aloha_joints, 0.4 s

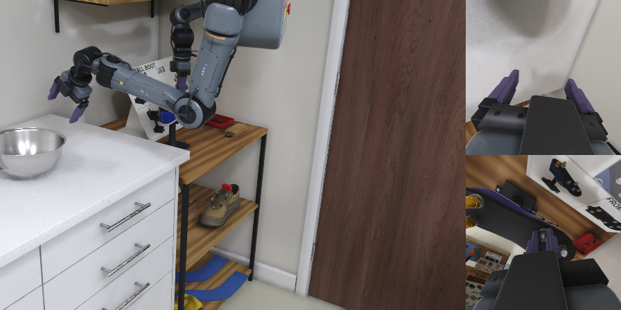R joints 18 78 -43 119 -74 -22 97, 305 -404 206, 0 0 -100, 42 -91 0, 15. L joints 9 -8 -14 98 1 -75 83, 574 61 243, 52 -22 -83, 78 -27 56, 94. Torso joints 611. Base. Camera -171 1634 787, 11 -92 -37, -99 -15 7
[0.165, -0.143, -0.244, 1.705, 0.010, -1.309, 1.446, 1.00, 0.317, 1.361, -0.755, 2.075, -1.284, -0.381, 1.695, 0.16, 0.611, 0.000, 0.000, 0.000]

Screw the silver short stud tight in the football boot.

[0.165, -0.144, -0.243, 1.705, 0.010, -1.309, 1.446, 1.00, 0.333, 1.364, -0.773, 2.075, -1.280, -0.378, 2.555, 0.00, 0.611, 0.000, 0.000, 0.000]
